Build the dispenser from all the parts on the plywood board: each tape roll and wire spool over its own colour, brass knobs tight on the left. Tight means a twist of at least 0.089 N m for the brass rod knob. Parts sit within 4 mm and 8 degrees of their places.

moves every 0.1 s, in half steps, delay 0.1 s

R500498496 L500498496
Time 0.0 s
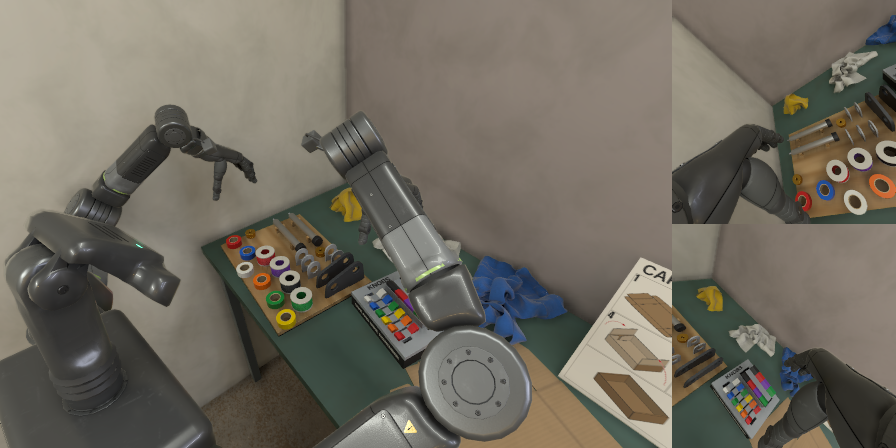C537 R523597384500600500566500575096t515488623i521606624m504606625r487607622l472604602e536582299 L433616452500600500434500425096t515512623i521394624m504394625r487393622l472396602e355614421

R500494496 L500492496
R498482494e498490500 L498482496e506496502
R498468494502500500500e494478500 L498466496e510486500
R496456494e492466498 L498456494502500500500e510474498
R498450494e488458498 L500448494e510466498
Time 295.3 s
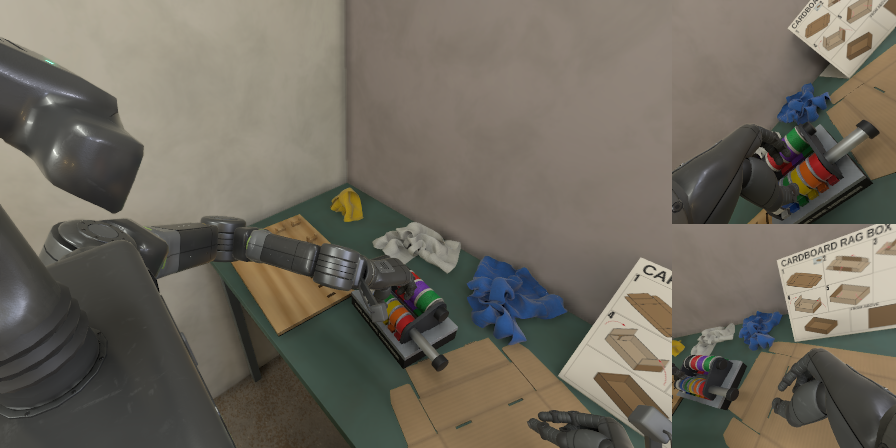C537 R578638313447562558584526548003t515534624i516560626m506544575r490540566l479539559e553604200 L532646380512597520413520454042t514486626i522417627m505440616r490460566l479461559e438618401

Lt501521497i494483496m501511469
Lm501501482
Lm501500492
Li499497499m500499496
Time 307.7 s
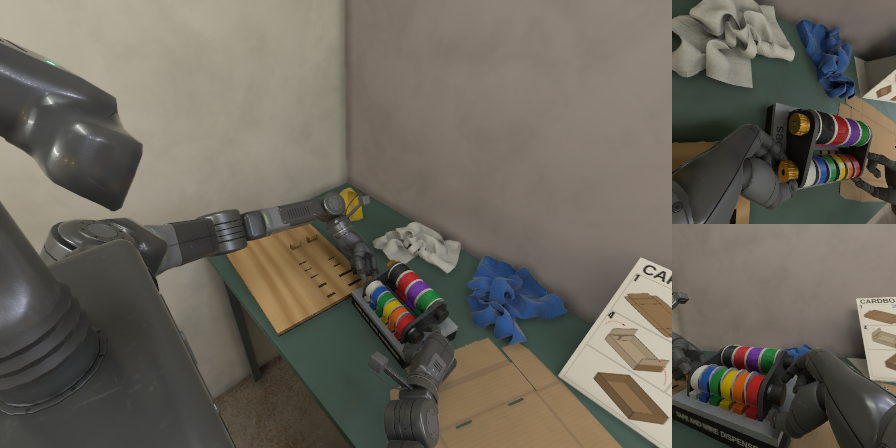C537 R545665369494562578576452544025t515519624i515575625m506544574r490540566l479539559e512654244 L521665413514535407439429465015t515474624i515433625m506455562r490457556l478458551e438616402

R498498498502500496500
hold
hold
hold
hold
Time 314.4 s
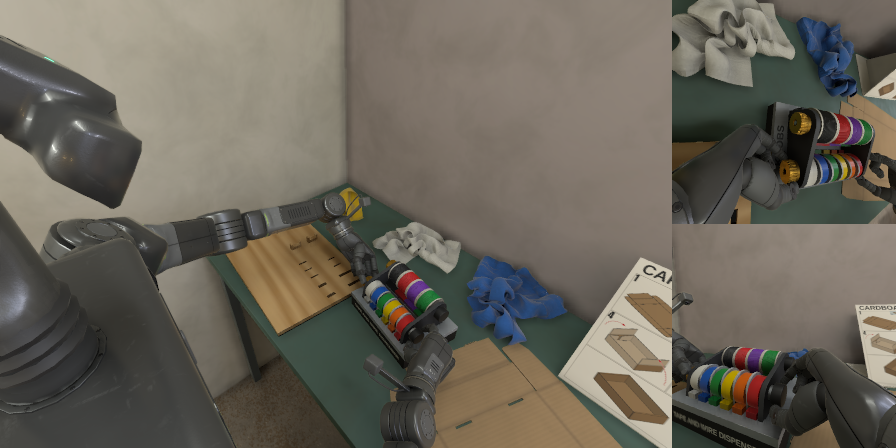C537 R545665369495562579575450543018t515524624i515570625m507544574r490540566l479539560e512654244 L521666413512535407439429465019t515477625i515430626m506456574r490459566l479461559e438615402

Ri500496500 Li500507500
Rt500501500i500498500 Lt500497499i500502499
Rt501507499i501492498m500500499r500500498l500501498 Lt501489499i501506498m500500499r500500499l500500499
Rt501514497i502486496m500500497r500500497l500500497 Lt501482497i502512496m500500497r500500497l500500498
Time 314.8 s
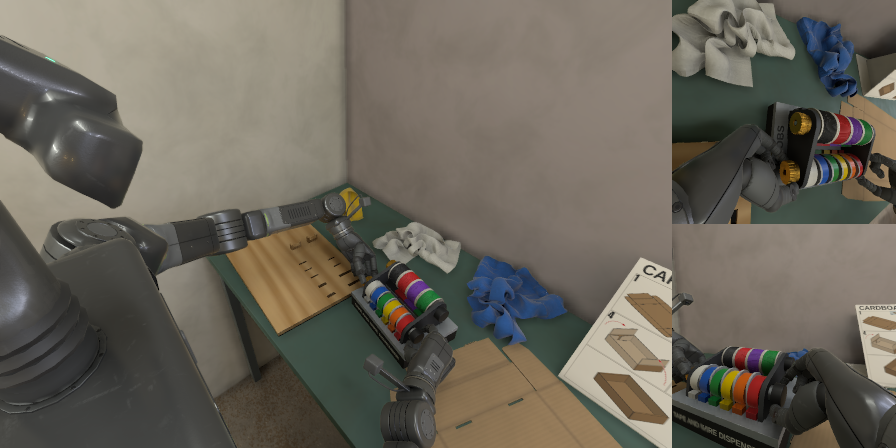C537 R545665369495562579575450543017t515524624i515568625m507544573r490540566l479539559e512654244 L521666413512535407439429465017t515477624i515433625m506456574r490459566l479461559e438615402

Rt501516496i502484495 Lt502479495i503516495l501500497
Rt501517495i502483495m500500497r500500497l501500497 Lt502481495i503517495m500500497r500500497
R502496498496500510500m500500497r500500497 L500498498506500490500t502481495m500500497r500500497l501499497
R504496500484500530500m500500497l501501498e570480502 L498496496518500470500m500500497
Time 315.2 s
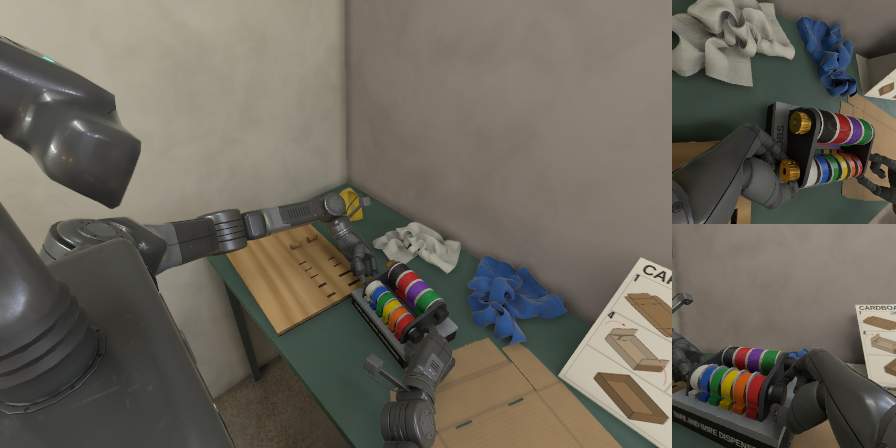C537 R545665369494562578576452544015t515526624i515567625m507544570r490540562l479539555e513653244 L521666413513536408438431464016t515475625i516434625m507456570r490459562l479461556e437616402

R510496502472500552500t502516496m500500497r500500497l500500498 L496494494530500446500m500500497r500500497l500500498
R512496504458500572500 L494492494540500428500m500500497r500500497l500500498
R514500504452500582500m500500497r500501497l500500498 L494492492546500418500e406552464
R512502504448498588500 L494494492550500412500m500500497r500499497l500499498
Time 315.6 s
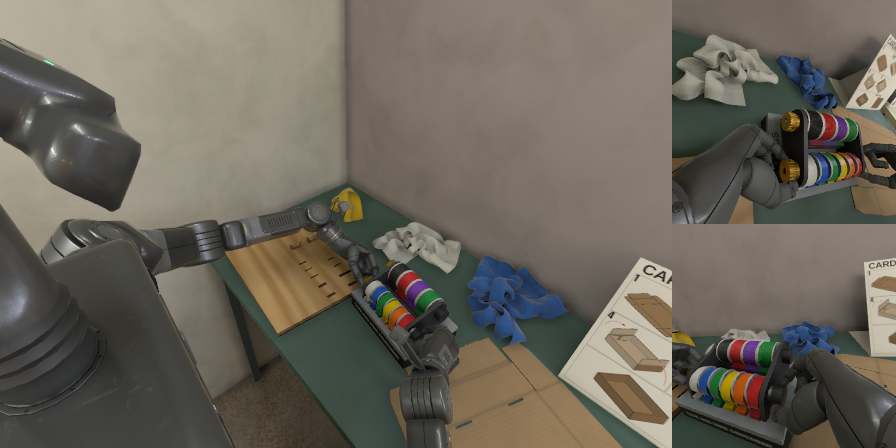C537 R545665369466570562587499549016t514525624i516566625m507544566r490540559l479539553e533645249 L520666412531548418416474452015t515475625i516433625m507456566r490459559l479460553e420624399

R512504504448498588500i502486496m500500497r500501498l500501498 L494496492550500412500
R512506504448500588500 L492498492550498412500i502518495m500500497
R510506504454500580500 L492500494544498420500m500499498r499499499l500499499
R506506502464500564500m500501499r499501499l500501499 L494500494536498436500
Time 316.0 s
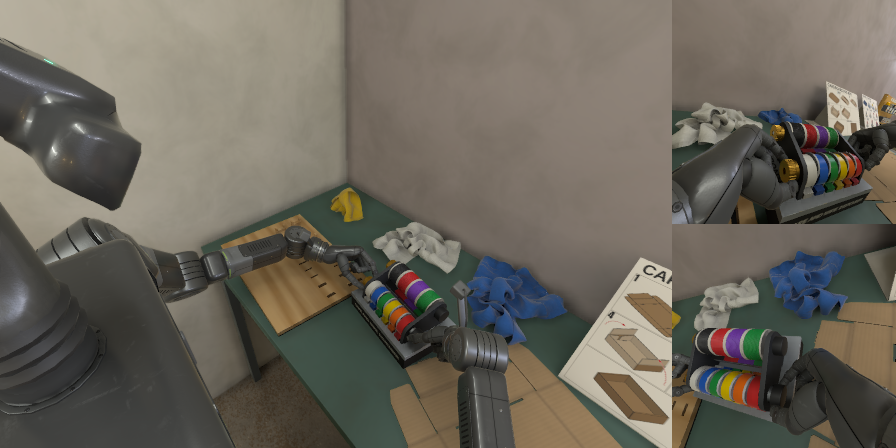C537 R546665370428556540569561539016t515524624i516566625m507544563r490541557l478540551e543635264 L520665412560546435420538454015t515474624i515433626m507455563r490458557l479459552e416638384

R504504500476498542500 L496500496524500458500
R502500498488500520500 L498498496512500480500
R500498498t502518495r500502499l500501500
hold
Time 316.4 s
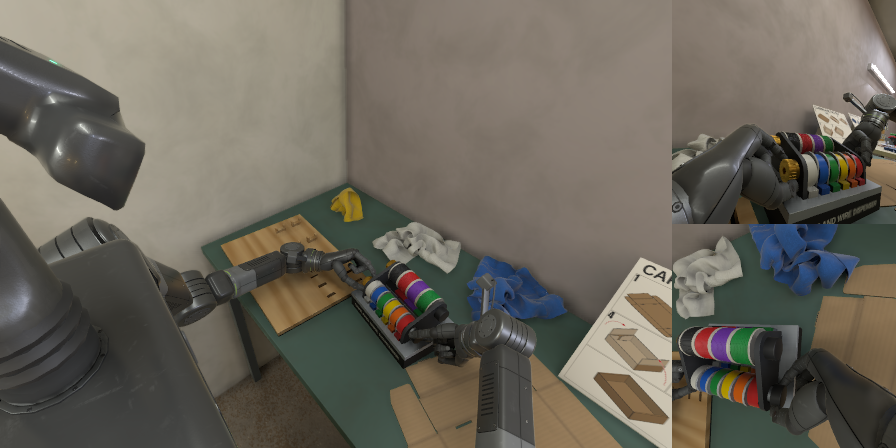C537 R546665370418545534556577532016t515524624i516566625m507545563r490542556l478542551e544632270 L520665412569541440429557459016t515474625i515433626m507455563r490458556l478459551e419642379

hold
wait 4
R500498498500500498500t502509498i501493498 Lt500491498i501509498
R500498498504500494500t500501500i500499500 L500496498498500506500t501500500i500501500
R498496496512500480500t500499500i500501500 L500494498488500520500t500501500i500499500
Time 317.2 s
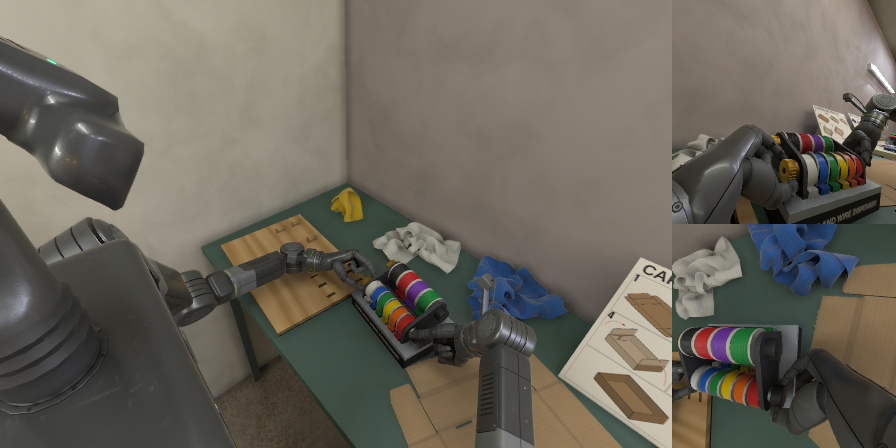C537 R546665370418546534556576532017t515524624i516567625m507545563r490543556l478542551e544632270 L520665412568541440429557459016t515475625i515432626m507455563r490458556l478459551e419642379

R496494494522500462500t500499500i500502500 L502494500478500538500t500501500i500498500e470470538
R492494494534500440500t500499500i500502500 L506494500466502560500t500501500i500498500
R490494492544500424500t499498500i500503500 L508494502456502576500t500502500i500498500
R488492490550500414500t500498500i500502500 L508496502450500586500t500505500i500496500m500501504r500500503l500500502
